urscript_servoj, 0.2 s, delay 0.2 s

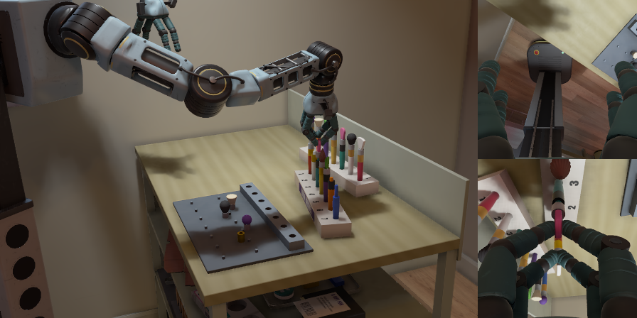R joints 37 47 -4 58 52 -95 -153, 522 -520 166, 17 17 -97, -69 72 0, 0, tips 18 -7 129, 19 9 130, -19 4 130, -19 -5 130. L joints 108 4 -86 83 -73 97 -9, 404 -68 390, 0 0 -100, 0 -100 0, 112, tips 19 66 131, 19 -66 131, -19 -66 131, -19 66 131. Torso joints 792. Base. Camera -635 -1209 610, 72 60 -35, 62 -78 -5
servoj([0.6393, 0.8137, -0.0615, 1.0195, 0.9021, -1.6517, -2.6675]) # right
rq_move(255) # right
set_thumb([0.018, -0.007, 0.129]) # right
set_index([0.019, 0.009, 0.130]) # right
set_middle([-0.019, 0.004, 0.130]) # right
set_ring([-0.019, -0.005, 0.130]) # right
servoj([1.8829, 0.0613, -1.5029, 1.4525, -1.2701, 1.6903, -0.1502]) # left
rq_move(0) # left
set_thumb([0.019, 0.066, 0.131]) # left
set_index([0.019, -0.066, 0.131]) # left
set_middle([-0.019, -0.066, 0.131]) # left
set_ring([-0.019, 0.066, 0.131]) # left
set_torso([0.792])
set_base([0.000, 0.000, 0.0000])

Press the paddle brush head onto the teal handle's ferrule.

servoj([0.6506, 0.7892, -0.0798, 0.9429, 0.8881, -1.5958, -2.7061]) # right
set_thumb([0.018, 0.023, 0.108]) # right
set_index([0.019, -0.034, 0.092]) # right
set_middle([-0.019, -0.036, 0.089]) # right
set_ring([-0.019, 0.036, 0.090]) # right
servoj([1.8819, 0.0498, -1.5049, 1.4307, -1.2708, 1.6934, -0.1606]) # left
set_torso([0.791])
